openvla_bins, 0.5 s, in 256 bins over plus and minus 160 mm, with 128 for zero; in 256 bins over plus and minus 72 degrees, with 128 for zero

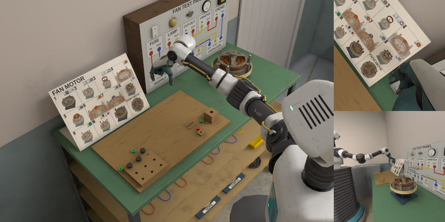R -22 -137 1490, 5 73 68, -90 -26 34, 49, tips 16 3 125, 15 90 126, 7 44 74, -10 40 66, -22 39 60. Base. Camera 1098, -4 -74 -67

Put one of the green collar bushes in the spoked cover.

94 203 105 126 105 109 59 127 141 128 127 114 128 128 128 128 128 128 128 128 128 128 128 128 128
